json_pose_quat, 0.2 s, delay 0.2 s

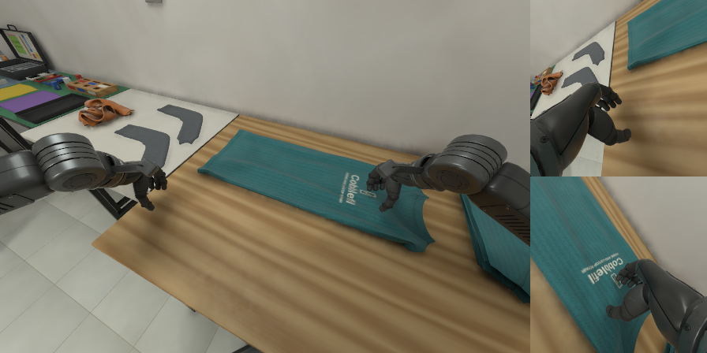R 493 -295 62, -3 0 -100, 100 0 -3, 54, tips 15 12 124, 21 82 125, 4 82 125, -13 82 122, -28 84 109. L 497 285 63, -3 0 -100, -100 1 3, 54, tips 15 -12 124, 21 -81 125, 4 -81 125, -13 -82 122, -28 -84 109. Base. Head 0 35. Camera 165 0 462, 71 0 -70, 0 -100 0
{"right": {"position": [0.493, -0.295, 0.062], "rotation": [0.012, -0.708, -0.706, 0.011], "gripper": 0.054, "thumb": [0.015, 0.012, 0.124], "index": [0.021, 0.082, 0.125], "middle": [0.004, 0.082, 0.125], "ring": [-0.013, 0.082, 0.122], "little": [-0.028, 0.084, 0.109]}, "left": {"position": [0.497, 0.285, 0.063], "rotation": [0.012, 0.705, -0.709, -0.009], "gripper": 0.054, "thumb": [0.015, -0.012, 0.124], "index": [0.021, -0.081, 0.125], "middle": [0.004, -0.081, 0.125], "ring": [-0.013, -0.082, 0.122], "little": [-0.028, -0.084, 0.109]}, "base": [0.000, 0.000, 0.000], "head": [-0.001, 0.611]}

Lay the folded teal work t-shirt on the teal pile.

{"right": {"position": [0.493, -0.296, 0.062], "rotation": [0.012, -0.708, -0.706, 0.010], "thumb": [0.015, 0.012, 0.125], "middle": [0.004, 0.081, 0.125], "little": [-0.028, 0.083, 0.109]}, "left": {"position": [0.497, 0.284, 0.063], "rotation": [0.012, 0.705, -0.709, -0.010], "gripper": 0.055, "thumb": [0.015, -0.011, 0.124], "index": [0.021, -0.082, 0.125], "middle": [0.004, -0.082, 0.125]}, "base": [-0.007, -0.053, 0.152], "head": [-0.003, 0.612]}
